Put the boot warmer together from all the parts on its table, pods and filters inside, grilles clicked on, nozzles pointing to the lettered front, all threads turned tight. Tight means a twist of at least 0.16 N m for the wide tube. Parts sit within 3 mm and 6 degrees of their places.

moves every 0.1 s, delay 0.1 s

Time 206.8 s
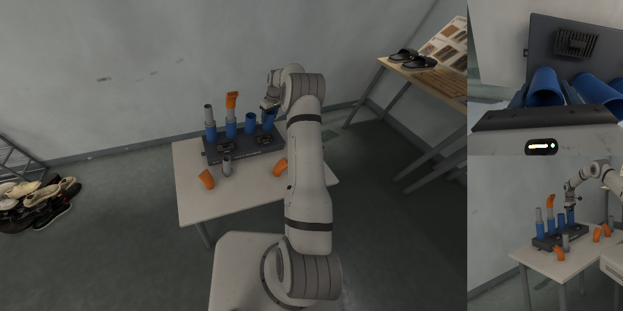C552 R553660435500600500418500443065e548566350

R500500500500448500500
R500500499500447500500
R500500499500447500500
R500500499500448500500
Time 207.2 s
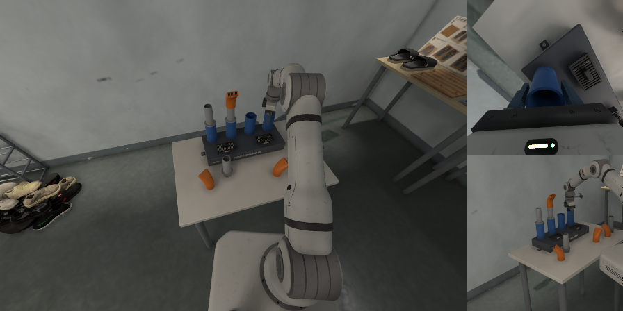C552 R553660435500600500481500402065e548566350

R500500500499448500500
R501499500499448500500
R501500500500448500500
R501500499500448500500
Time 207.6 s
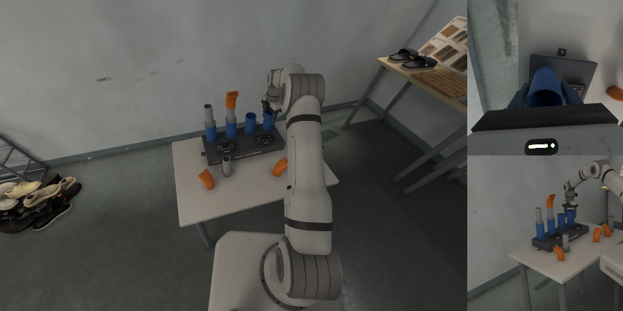C552 R553660435500600499555499416065e548566350

R500499499500448500500
R500499500500454500500
R500500500500462500485
R500500500500477500500
